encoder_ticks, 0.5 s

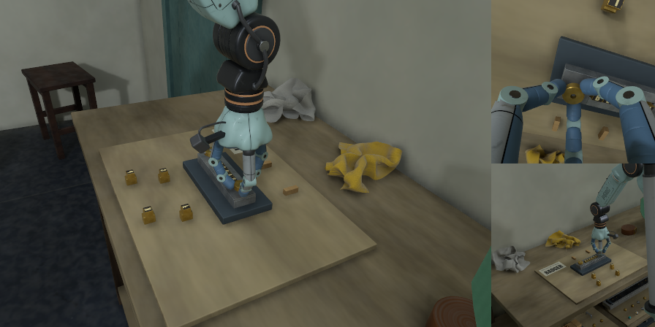R joints -10 33 103 -3 34 -74, 475 92 66, 2 0 -100, 6 100 0, 20, tips 0 -18 146, 16 8 146, -15 10 146. Torso joints 260. Base. Camera 298 -417 449, 29 79 -53, 95 -31 5
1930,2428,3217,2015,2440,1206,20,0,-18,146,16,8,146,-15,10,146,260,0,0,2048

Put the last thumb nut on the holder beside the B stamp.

1930,2431,3213,2009,2445,1940,5,0,-14,144,8,5,142,-10,4,143,260,0,0,2048
